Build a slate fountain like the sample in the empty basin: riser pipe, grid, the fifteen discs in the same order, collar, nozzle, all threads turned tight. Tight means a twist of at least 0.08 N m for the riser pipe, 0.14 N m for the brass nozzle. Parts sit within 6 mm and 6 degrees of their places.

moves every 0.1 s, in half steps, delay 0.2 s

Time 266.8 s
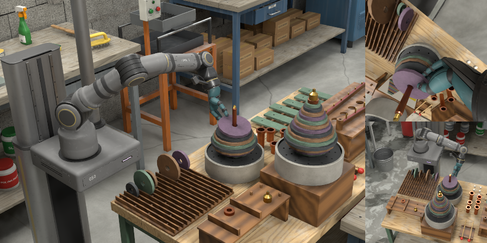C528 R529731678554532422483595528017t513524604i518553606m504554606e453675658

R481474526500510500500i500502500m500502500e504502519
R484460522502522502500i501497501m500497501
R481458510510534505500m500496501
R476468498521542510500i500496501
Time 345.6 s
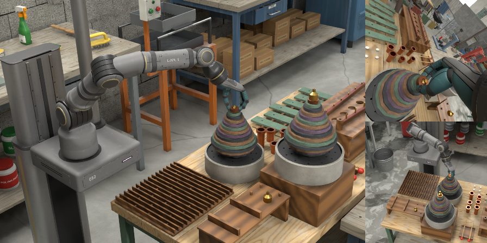C528 R536716668499600499600501500023t512520604i518555605m503557605e437667638

Rt500511497m500494498
Rt500509499i500498500m500495499
Rt500498502i500506502m500504501
Rt500483502i501520503m501516502
R500500498t500476500i501526501m501523502
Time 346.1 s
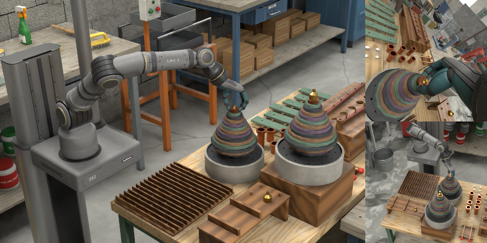C528 R536717668499600499600501500024t512520604i518555605m503557605e437667638

Rt501474497i501522498m501526500
Ri501515497m502517499
Ri501510497m501511497
Rt500496499m501506498
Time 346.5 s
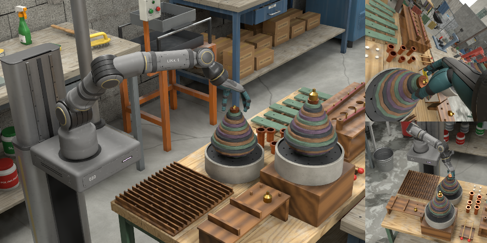C528 R537717668499600499600501500068t512499606i519579607m504578608e437668638

hold
hold
hold
R498476496t500502500i500496501m500498500
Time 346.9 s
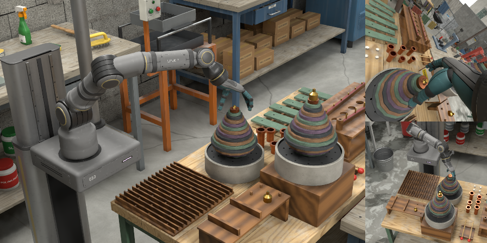C528 R537717668499600499600501500081t513489603i520589604m505590605e437668638

R501460486t500507501i500490501m500492500e500502496
R509466453500502498500t500512501i500485501m500487500e500508484
R517492415502506498500t500515501i500488500m500487500e499518470
R522516386502508496500t500513500i500489500m500487500e498526462
R525528376502510496500t500512500i500494500m500488500e500532458
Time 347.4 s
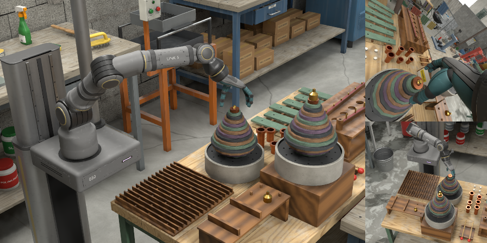C528 R537712665500600499600500500072t513496604i520579606m505582605e437668637

R525532374503510494500t500505500i500495500m500495500
R525532374503510494500t500505500i500496500m500495500
R523532372503510494500t500504500i500498500m500499500
R523534374501512492500t500501500i500498500m500498500
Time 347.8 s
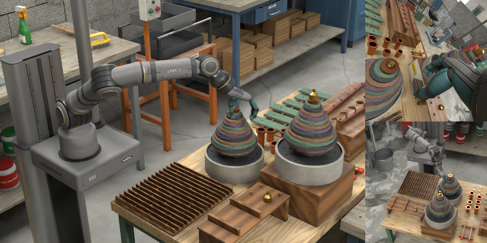C528 R542716645502600501600498494046t513510605i520569605m505568605e437673630

R525532376499514492500t500502500i500498500m500498500
R525534376499514490500t500508499i500494499m500495499
R525532376499516490500t500502500i500499500m500499500
R523534374497518490500t500499500i500501500
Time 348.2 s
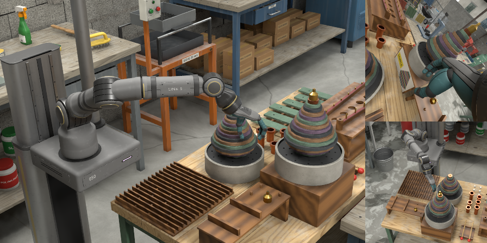C528 R546722623506600501599494488041t513513605i520566605m505566605e439680625

R523532376495520489500
R524536382493520487500t500497500
R520548402493518489500
R514560425493514493500
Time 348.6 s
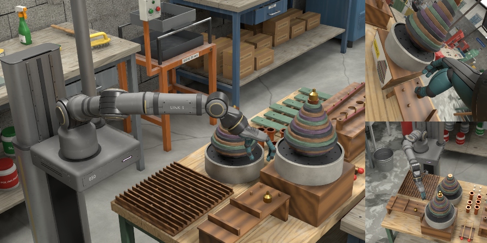C528 R551728601512599500597488478038t513515604i520565605m505565605e443689623

R509562457494508495500
R504556478
R501536492
hold
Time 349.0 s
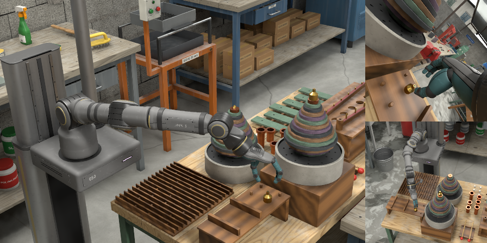C528 R554737587516599495594483470040t513513604i520565605m505565605e448699624

hold
hold
hold
hold
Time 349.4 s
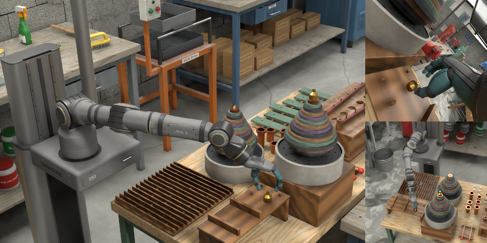C528 R554742586517598494593482469040t513513604i520565605m505565605e448701624

hold
R500498502
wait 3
R498510500t500503500i500497500m500498500
R498522500t500505500i500495500m500495500e497514492
R498534500t500505500
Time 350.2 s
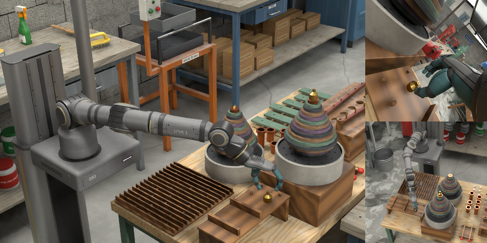C528 R554742586517598494594482469040t513513604i520565605m505565605e448700624

R498538500t500505500i500495500m500495500
R498536500t500504500i500495500m500495500
R498530500t500504500i500495500
R498518498t500504500i500495500m500496500
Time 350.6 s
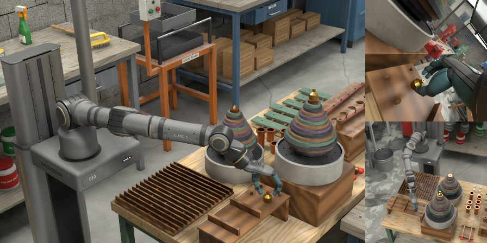C528 R554747586517598494594482469030t513518604i520560605m505560605e448703622

Rt500504500i500495500m500495500
R500502500t500499500i500499500
Rt500501500i500499500m501500500
Rt500508498i499496499m500498499
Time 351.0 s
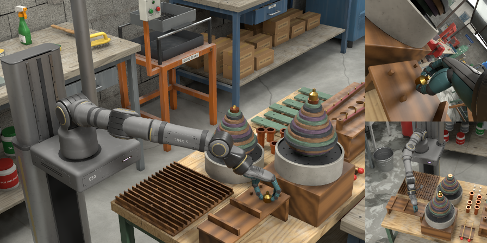C528 R554751586517598494593482469021t513521605i520555606m505555605e448704622

Rt501515496i499494498m500496498
Rt502517495i499492497m499493497
hold
Ri499491498m500492497
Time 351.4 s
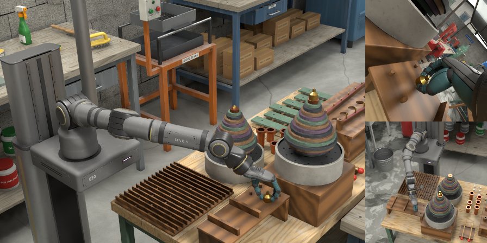C528 R554751586517598494594482469019t512523604i520555605m505555605e448704622

R498496498
R498484498
R498468500
R492450503
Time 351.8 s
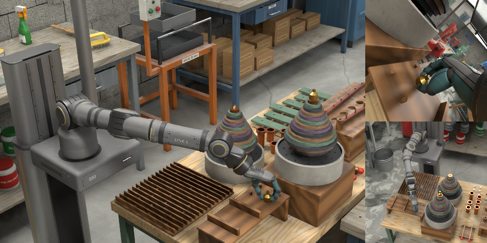C528 R554751586517598494594482469018t513523604i521554606m506554605e448704622

R485438512
R476432542500494500500
R472432574500488500500
R472436600500482500500
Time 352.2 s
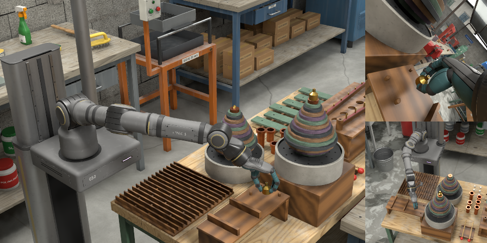C528 R553743588517598494594482470018t513523604i521554606m506554605e446700621

R472440612500480500500e454430501
R474442618502480500500e461438508
R474442620502482502500e466442515
R475442620502484502500
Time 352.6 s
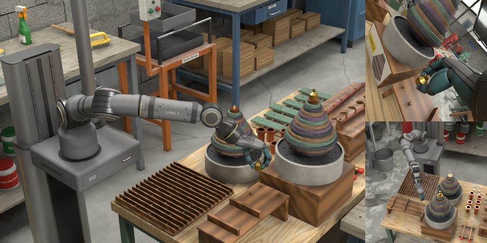C528 R548732605518598495596482479018t513523604i521554606m506554605e438686620

R476444618500484500500
R476444618500486500500
R476442616500488500500
R476442616502490500500
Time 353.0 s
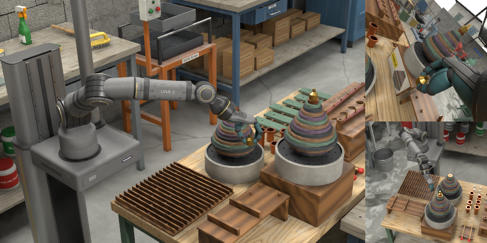C528 R544722626518598497598482489018t513523604i521554606m506554605e432676624

R476442618502490500500e486462535
R476442618502490500500
R476446614500490502500
R479456604500492500500
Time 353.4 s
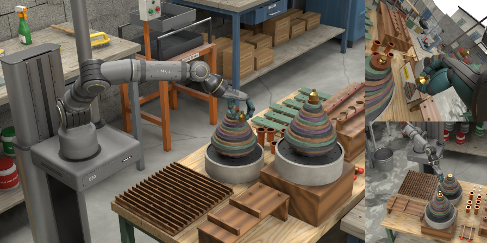C528 R540712646518598499598482495018t513523604i521554606m506554605e429667630

R481472590500492500500t503516496i498491497m499494498
R486498559
R493520531
R497524510
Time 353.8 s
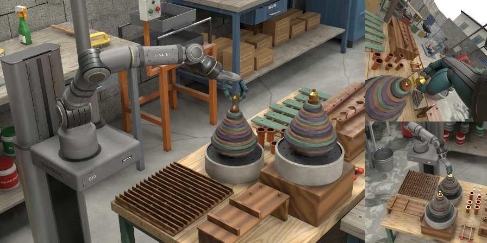C528 R537705664518598499598482500018t513523604i520554605m505554605e428662637

hold
hold
hold
hold
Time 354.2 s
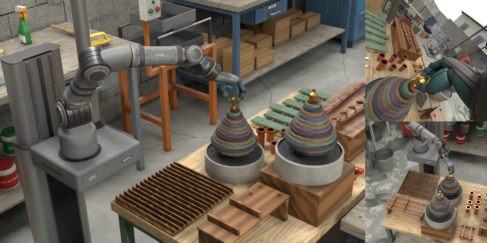C528 R536708667518598500598482500018t514523605i520554605m505553605e428661639

hold
hold
R500498496
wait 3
R498500496504500504500t501516495m500495498
R498504496507500507500
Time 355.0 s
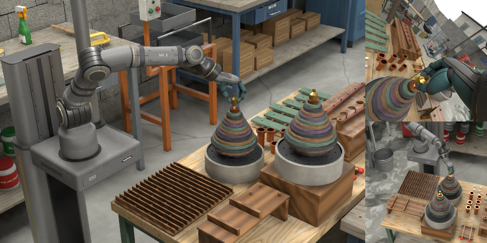C528 R536708667518598500598482500018t514523605i520554605m505553605e428661639

R500506496507500509500
R500508496505500507500
hold
hold
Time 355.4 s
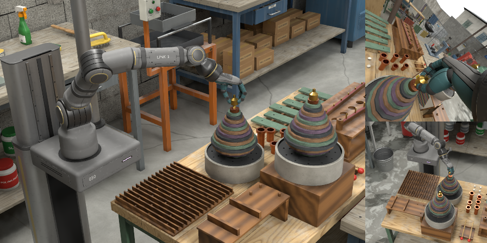C528 R536709667514599503599486500018t513523605i520554605m505553605e429663637

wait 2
R500500498
R500504500
R500508500
R498510500
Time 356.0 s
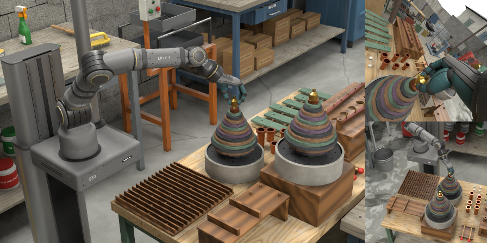C528 R536710667513599504599487500018t513523605i520554605m505553605e430663637

hold
hold
R500502498
hold
hold
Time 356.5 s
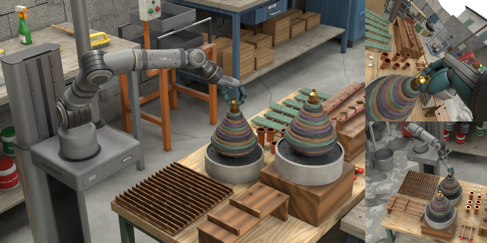C528 R536711667513599504599487500018t513523604i520554605m505553605e430663637

R500502498494456503500t500512497i499493498m500496499e517546450
R500500498489410505500t500504499i500498499m500499499
R500498496487378505500t500499500i500501500m500501500
R500498496487368505500t499498500i500501500
R500498498489374505500t498498500i500502500m500502500
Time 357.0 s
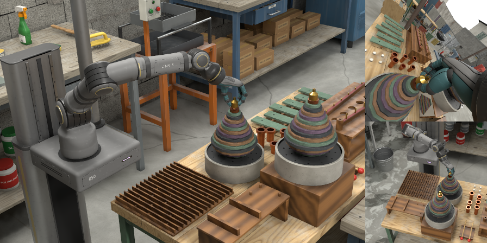C528 R536711667510600503595490530019t515523604i521555605m505554605e433670630

R500498498491384505500t499498500i500502500m500502500
R498500500493400505500t499495500i500506500m500506500
R498498500496420504500i499506500
R496500500498446504500i499504500e573518648
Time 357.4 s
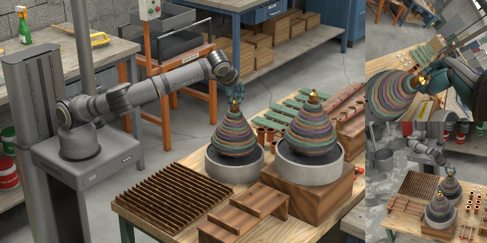C528 R537711666505600501550496587024t514520605i521558606m505557605e448687630

R494498501498470502500m501502500e545512625
Ri500499500
hold
hold
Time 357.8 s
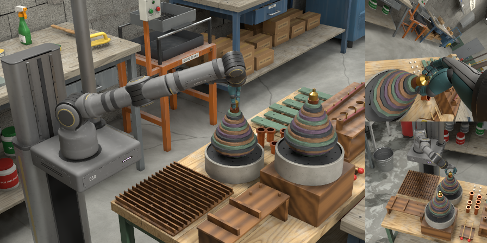C528 R536711667502600502520498598033t513517605i520563606m505561605e460692652

hold
R498500498500500500500
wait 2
Rt500503500i500497500m500498500e499498492
Rt500505500i500494500m500495500
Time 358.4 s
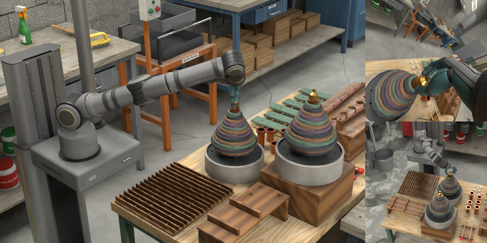C528 R536711667502600501520499598033t513516605i520562606m506562605e461692655

Rt500505500i500494500
Rt500505500i500494500m500495500
Rt500504500i500494500m500495500
R498498498t499504500i500498500m500495500
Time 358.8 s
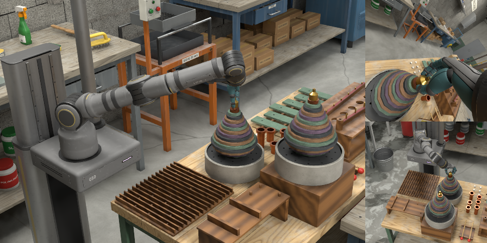C528 R536711667502600501520499598024t513521605i520556606m506558605e461692654

Rt500506498i499496498m500498499
Rt501514495i499493497m499495497
R498498496500502500500t502520493i498489496m499492496
R500496496500510500500e481490446
R500496498500520500500m500491497
R498498498502528500500
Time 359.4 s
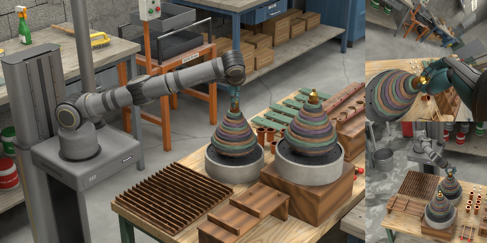C528 R536711667502600501520499598018t514524604i520554605m505555605e461692654

R498498498502532500500i499488497
R498498498502534500500
R498498498502534500500
R498498498502534500500
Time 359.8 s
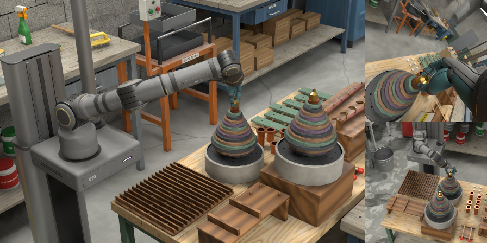C528 R536711667502600501536499593018t514524604i521554605m506555605e455689640

R498498498502544500500
R498498498500572500500
R498496498500600500500
R498498498502618500500
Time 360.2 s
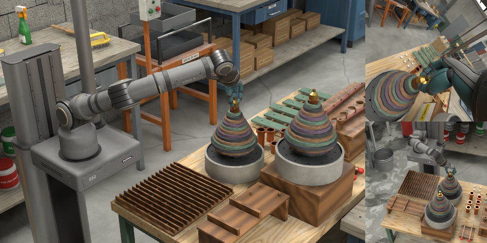C528 R536711667501600501557498582017t513524604i521553606m506555605e449685633

R500498496502624500500e436402552
R498500496502626500500
R498500496502626500500
R498498496502628500500
